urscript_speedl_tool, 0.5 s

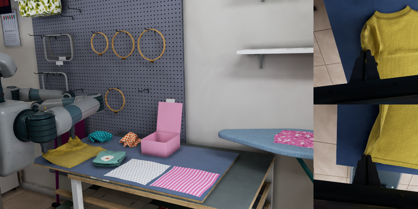R -674 586 1698, 1 100 0, 87 -1 -49, 2. L -562 564 1882, 0 100 1, 87 1 -49, 5. Base. Camera 657, -1 20 98, 100 4 0

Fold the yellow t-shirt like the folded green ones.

speedl(in_tool([0.000, -0.024, 0.025, 0.00, 0.00, 0.00]), a=5) # right
rq_move(255) # right
speedl(in_tool([0.001, -0.032, 0.029, 0.00, 0.00, 0.00]), a=5) # left
rq_move(255) # left
set_base([0.000, 0.000, 0.000])
